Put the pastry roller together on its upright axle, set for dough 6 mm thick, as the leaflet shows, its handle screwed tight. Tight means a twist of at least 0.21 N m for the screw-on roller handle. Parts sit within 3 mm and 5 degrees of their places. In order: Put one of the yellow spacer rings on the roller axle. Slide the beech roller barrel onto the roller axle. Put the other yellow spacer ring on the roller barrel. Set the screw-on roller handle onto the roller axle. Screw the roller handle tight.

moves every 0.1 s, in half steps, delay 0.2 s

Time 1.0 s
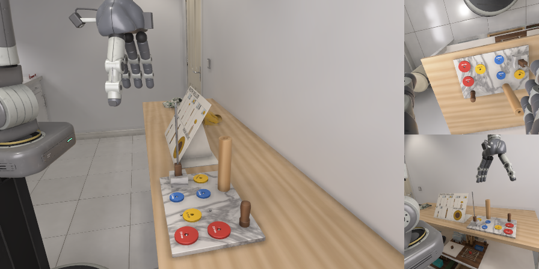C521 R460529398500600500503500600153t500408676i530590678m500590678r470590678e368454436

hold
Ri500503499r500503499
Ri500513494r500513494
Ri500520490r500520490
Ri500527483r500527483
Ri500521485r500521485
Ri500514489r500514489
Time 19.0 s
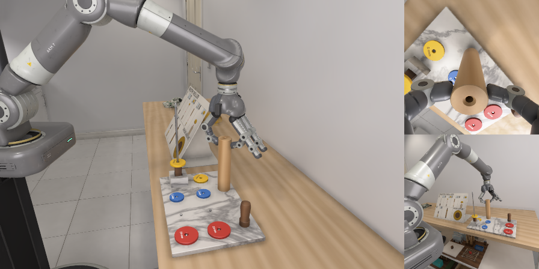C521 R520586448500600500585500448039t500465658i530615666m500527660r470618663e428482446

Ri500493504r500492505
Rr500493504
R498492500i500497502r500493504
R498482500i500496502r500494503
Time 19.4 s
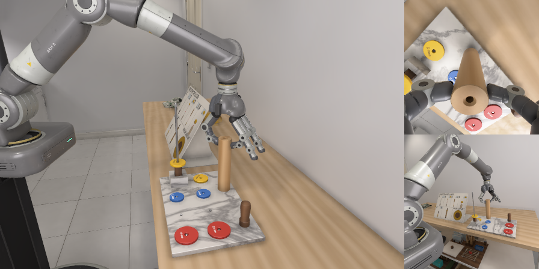C521 R520586448500600500585500448038t500466658i530609670m500527660r470607670e428482446

R500468500r500495503
R500458500i500497501r500496502
R498446500i500497501r500496502
R494436500i500496502r500498501
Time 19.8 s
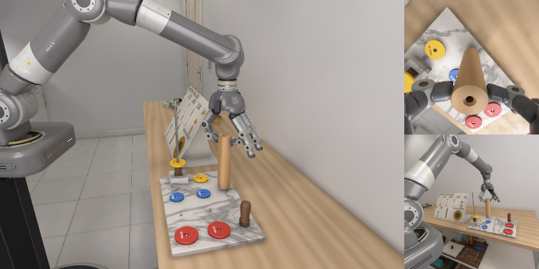C521 R520583448501600500585499448038t500466658i530602674m500527660r470600674e427481445

R488424502i500495502r500498501
R478416504500500502500
R472408506
R468404506
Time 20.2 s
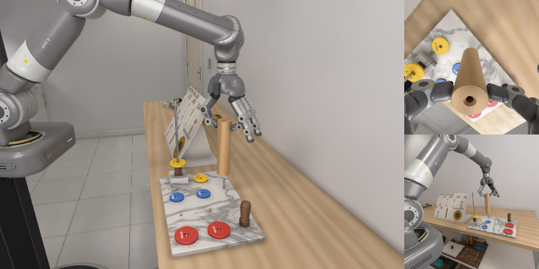C521 R519569448501600500585499448038t500466658i530597675m500527660r470597676e422477445

R464402507500502502500
R460402509500504502500
R458404511500506502500
R454406511500506502500
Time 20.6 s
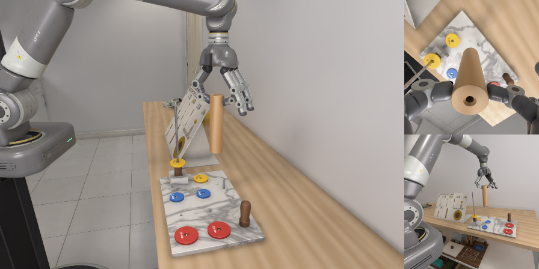C521 R512548450501600500585500447038t500466658i530595676m500527660r470596676e414470446

R452410511500506502500
R448410511500508502500
R446416511500508502500
R444426511
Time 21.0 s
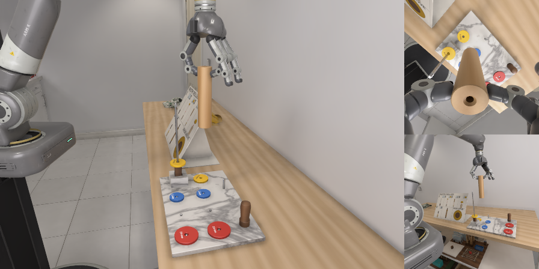C521 R502528452501600500582500443038t500466658i530595676m500527660r470596676e404464446

R446440511498504502500
R448454511
R452470511
R456486511
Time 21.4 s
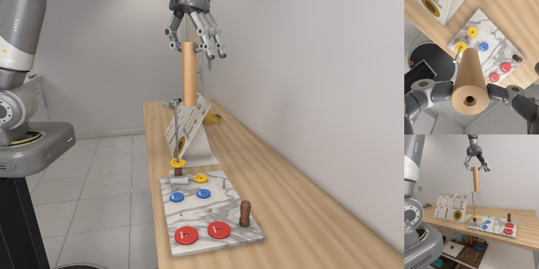C521 R491511455501600500580499440038t500466658i530595676m500527660r470596676e393460446

R466498506
R480506504
R490508502
hold
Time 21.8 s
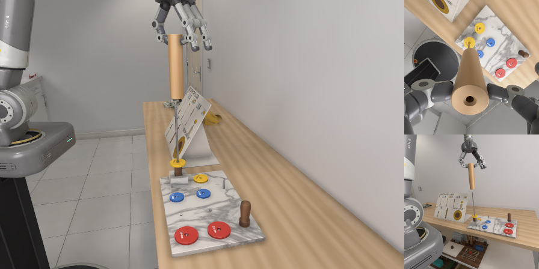C521 R481508457501600500579499439038t500466658i530595676m500527660r470596676e385457445

hold
hold
R502502500
R504504498
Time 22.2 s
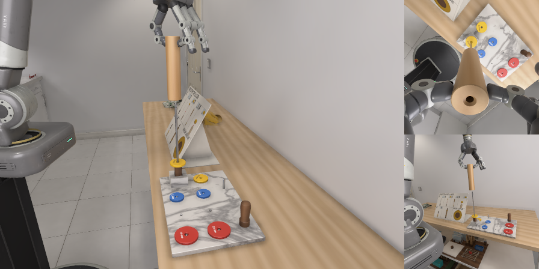C521 R480509457500600500580500439038t500466658i530595676m500527660r470596676e384457445

R504508498
R502508498
R500508498t500510496i500499500m500485495
R498508500
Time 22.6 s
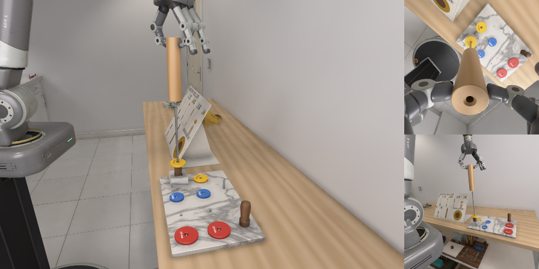C521 R481510457500600500580500439038t500466658i530595676m500527660r470596676e384457445

R498510500
R500510500
R500508500
R500508500
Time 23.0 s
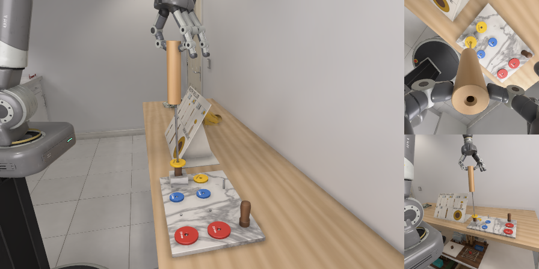C521 R480513457500600500580500439038t500466657i530594676m500528661r470596676e384457445

hold
hold
hold
R498510500500500498500
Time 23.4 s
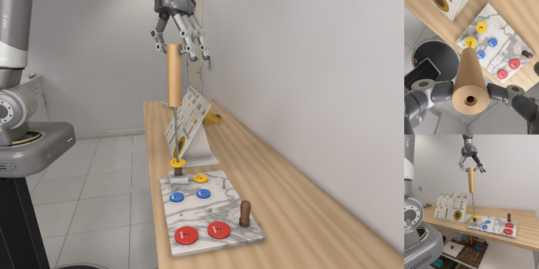C521 R481514457500600500580500439038t500466657i530594676m500528661r470596676e383457445

R498524502
R498540502498500496500
R498554502
R498568502498500498500
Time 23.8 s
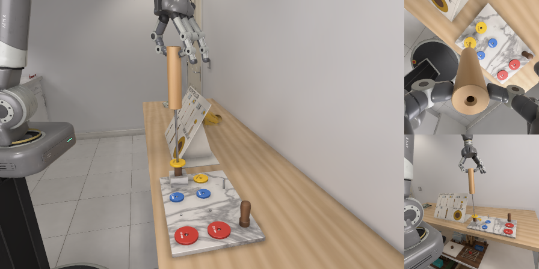C521 R480517457501600500580499439038t500466657i530594676m500528661r470596676e382456444

R500578500
R500586500
R500590500
R498590500
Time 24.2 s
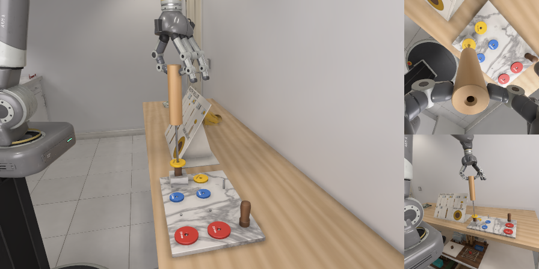C521 R480532458502600498580497439038t500467657i530594676m500528661r470596676e381456444

R498588498
R500576498
R500564500
R500546500
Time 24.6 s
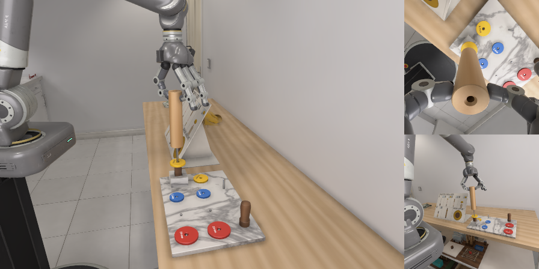C521 R480552458502600498580497439038t500467657i530594676m500528661r470596676e385457445

R498532500
R498518498
R500508500
R500502500
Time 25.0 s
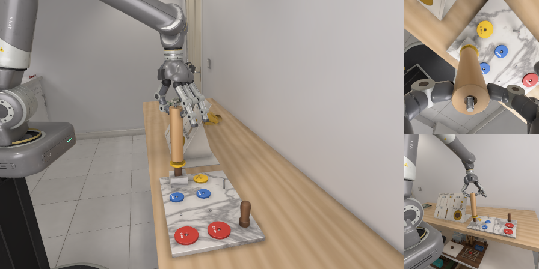C521 R480563458502600498579497439038t500467657i530594676m500528661r470596676e388458446

hold
hold
R500500500t500505498m500492497
Rt500500499m500499500
Rt500498500m500501500
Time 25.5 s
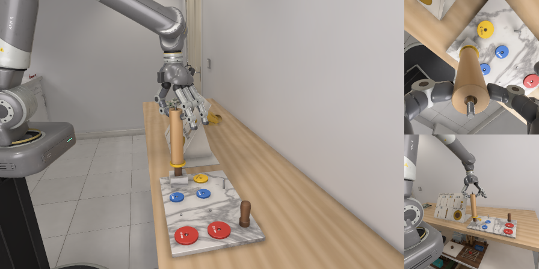C521 R480565458502600498579497439038t500467657i530594676m500528661r470596676e388458446

Rt500497500m500502500
Rt500497501m500503500
Rt500495504i500509496m500510504r500508496
Rt500493509i500516492m500509505r500516490
Rt500498505i500521488m500506504r500521487
Rt500501501i500519488m500501501r500518487
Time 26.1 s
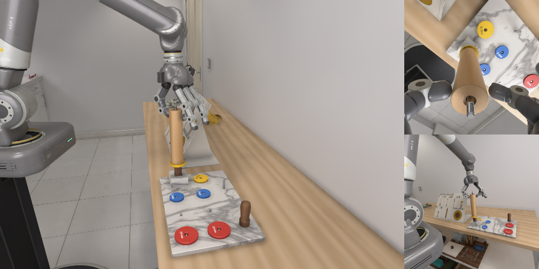C521 R480565458502600498579497439051t500461660i530599674m500535664r470600674e388458446

Rt500502498i500514490r500512491
R504500504i500508493r500505495
R510500514t500500499i500504496
R522506526i500503497r500505496
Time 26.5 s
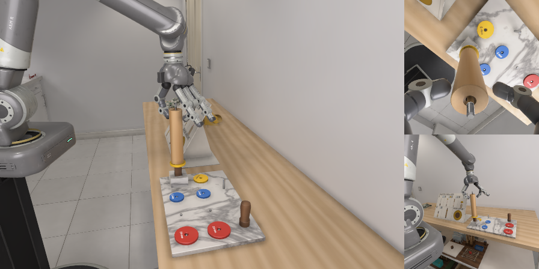C521 R480565458502600498579497439056t500460664i530622660m500539666r470619662e388458446

R535516536
R545534535498500502500r500505496
R552554533494500504500t500499501r500504496
R554572525492500506500i500505496r500502498
